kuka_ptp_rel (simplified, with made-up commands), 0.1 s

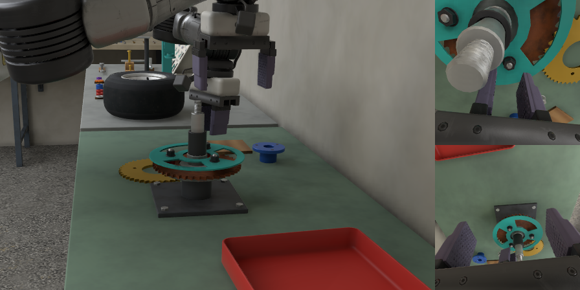R joints 81 58 -67 104 89 -106 -58, 505 -335 272, 0 0 -100, -97 -23 0, 94. L joints 81 5 -89 85 84 -87 -63, 488 -85 136, -5 -4 -100, -61 80 0, 30. Torso joints 372. Base. Camera 419 -1238 418, 7 96 -27, 100 -6 3

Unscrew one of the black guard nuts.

L: PTP_REL {A1 -0.34, A2 -0.01, A3 -0.18, A4 -0.14, A5 -0.32, A6 0.27, A7 0.14}
